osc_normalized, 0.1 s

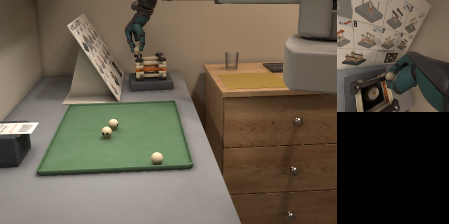R 761 -320 140, -21 7 -98, 93 -28 -22, 20, tips 14 30 122, 24 65 123, 6 64 123, -8 30 73, -16 31 64. Base. Camera -7 1170 431, 38 -87 -31, -92 -39 -2

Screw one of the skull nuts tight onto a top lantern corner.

[-0.006, -0.003, 0.001, -0.007, 0.010, -0.356, 0.89, 0.000, 0.000, 0.000, 0.000, 0.000, 0.000, 0.000, 0.000, 0.000, 0.000, -0.002, -0.008, -0.005, 0.000, -0.009, 0.000, 0.000, 0.000]
